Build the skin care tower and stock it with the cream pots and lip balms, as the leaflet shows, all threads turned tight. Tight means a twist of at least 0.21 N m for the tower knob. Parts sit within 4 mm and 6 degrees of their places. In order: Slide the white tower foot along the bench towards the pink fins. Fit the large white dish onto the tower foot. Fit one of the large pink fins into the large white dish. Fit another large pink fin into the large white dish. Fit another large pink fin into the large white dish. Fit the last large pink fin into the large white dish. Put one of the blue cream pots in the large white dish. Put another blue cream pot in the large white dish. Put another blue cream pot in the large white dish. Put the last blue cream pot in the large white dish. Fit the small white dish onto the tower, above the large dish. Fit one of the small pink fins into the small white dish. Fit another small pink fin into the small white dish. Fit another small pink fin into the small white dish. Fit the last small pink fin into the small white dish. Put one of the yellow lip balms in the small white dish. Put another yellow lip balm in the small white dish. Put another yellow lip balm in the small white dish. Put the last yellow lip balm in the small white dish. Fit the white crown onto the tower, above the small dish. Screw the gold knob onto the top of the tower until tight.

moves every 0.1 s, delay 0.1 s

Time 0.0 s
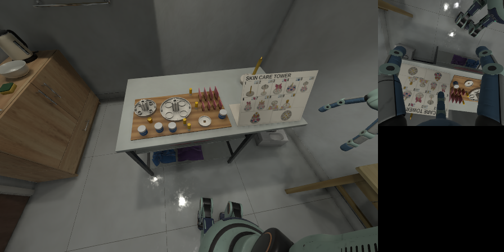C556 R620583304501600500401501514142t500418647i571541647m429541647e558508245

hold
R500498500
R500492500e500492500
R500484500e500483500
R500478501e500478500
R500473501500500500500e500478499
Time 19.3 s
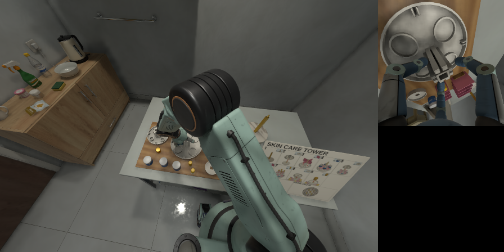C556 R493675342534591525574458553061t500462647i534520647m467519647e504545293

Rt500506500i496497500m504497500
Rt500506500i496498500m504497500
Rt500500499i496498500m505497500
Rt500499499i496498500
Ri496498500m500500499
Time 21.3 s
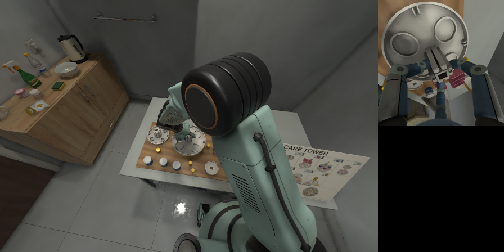C556 R498659343534591525575458552041t500469646i524513646m476513646e511535288

R540469508500506499500
R544473509500507499500
R546476510500509499500
R547478510500510500500
R547479510500511500500
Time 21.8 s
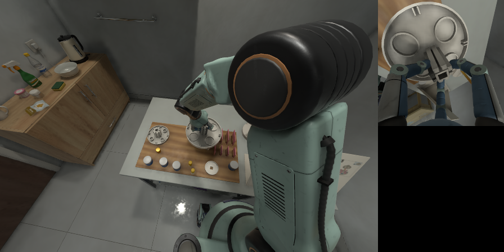C556 R521644348537591520581458541041t500469646i524513646m476513646e526525284

R547479510500513499500
R546479510500515499500
R546479510500518500500
R547479510500521499500
R547480510500522499500
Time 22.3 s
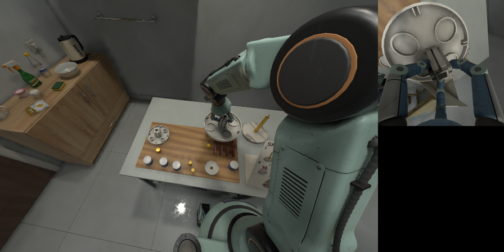C556 R547633353541591508590459516041t500469646i524513646m476513646e539521283

R548481509500522499500
R548482509500520500500
R549484509500517500500
R550486509500515499500
R550487509500514499500
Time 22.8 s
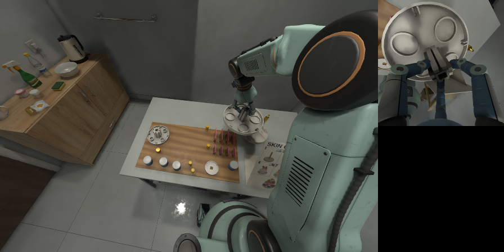C556 R574623358541591493589459482041t500469646i524513646m476513646e549523287

R550489509500512499500
R550492509500510499500
R549497510500509499500i485493494m517493493
R547503511500508499500
R543508512500506499500
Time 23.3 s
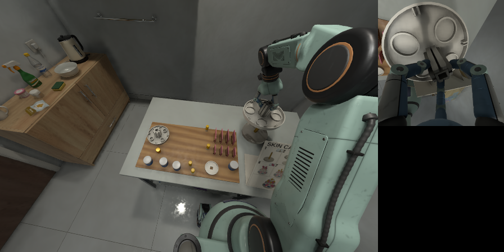C556 R602619363538591484583458464041t500469646i525513646m476513646e561529293

R530510510
R517509506
R507505503501500500500
hold
hold
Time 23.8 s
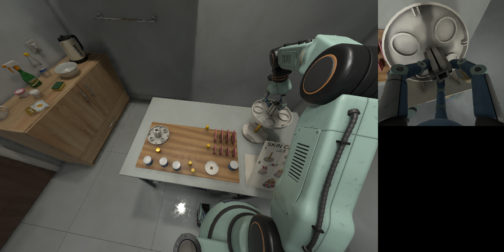C556 R614624367538591482582458460041t500469646i525513646m476514646e568536300

hold
hold
hold
R500499498501500502500
R501500496502500503500
R501503497
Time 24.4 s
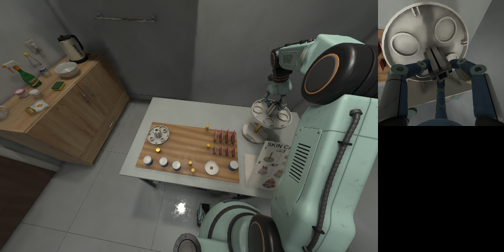C556 R614624366536592483582460460041t500469646i525513646m476514646e568536299

R500508499500500501500
R500511500
R500510500
R500509500
R500510500
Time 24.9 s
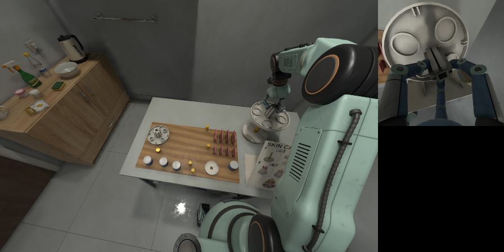C556 R614629366535592483583461460041t500469646i525513646m476514646e569537299

R500514500
R500520500
R500525500
R500529500
R500531500
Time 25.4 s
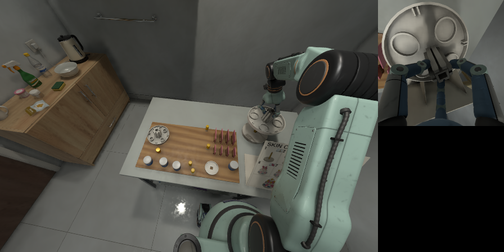C556 R614640366535592483583462460041t500469646i525513646m476514646e570540302

R500530500
R499529500500500498500
R498527501499500496500
R498526501497500494500
R498525501497500493500
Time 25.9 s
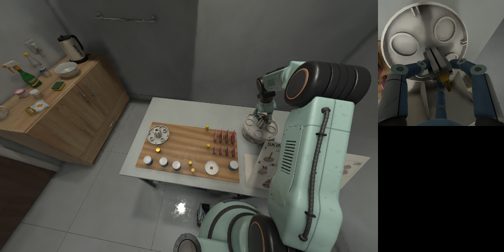C556 R613656366538591482581458460041t500469646i525513646m476514646e571548308

R498525501497500492500
R498524501497500493500t501511497i484492493m516491493
R499520501498500495500
R499516501
R499512501
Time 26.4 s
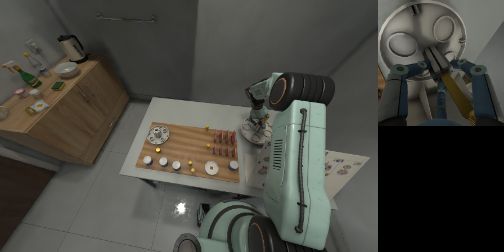C556 R613669366547585478577448462042t500471645i525515647m475515647e568559315

R500510501
R500507501t501508497m517489492
hold
hold
Rt501506499m517487492
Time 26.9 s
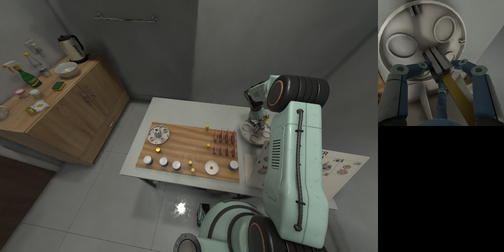C556 R613672367547586478577448462042t500473644i525517647m476517647e569561316

hold
hold
R500503500499500499500t500503500i492494497m509493497
Rt500501500i499500500m501500500
Rt500498500i502501500m498501500
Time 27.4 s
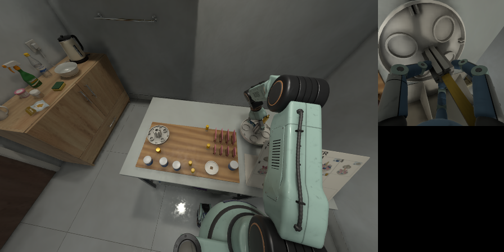C556 R613672367547586478577449462043t500473644i525517647m475517647e569561316

Rt500495500i503502499m497502499
Rt500487501i511504499m490504499
Rt500480502i515506499m485506499
Rt500485502i511504500m488504500
Rt500494501i505501500m494501500
